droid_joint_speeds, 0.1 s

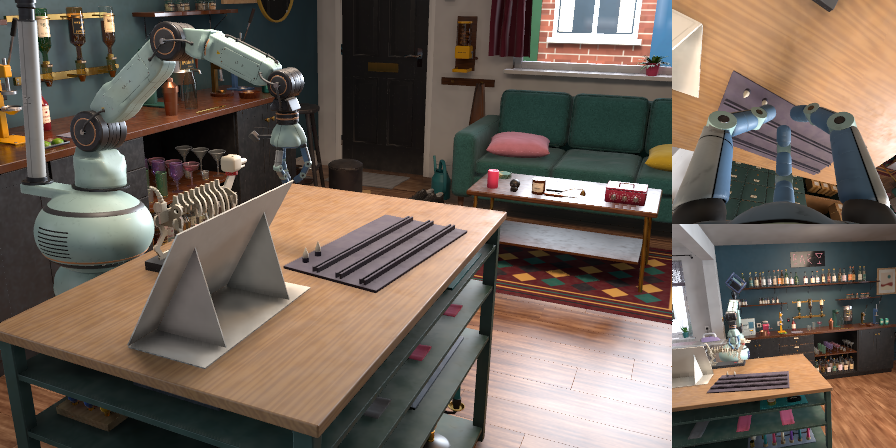R joints 87 41 71 7 68 -84, 43 -610 207, 2 -1 -100, 100 -9 2, 20, tips 0 -19 145, 15 8 145, -15 8 144. Torso joints 307. Base. Camera -1505 -1522 683, 85 42 -32, 45 -89 0

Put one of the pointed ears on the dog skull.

[0.01, 0.56, -0.53, -0.04, 0.00, 0.08, 0.91, 0.000, 0.052, -0.026, -0.067, -0.028, -0.026, 0.065, -0.039, -0.026, 0.000, 0.000, 0.000, 0.00]
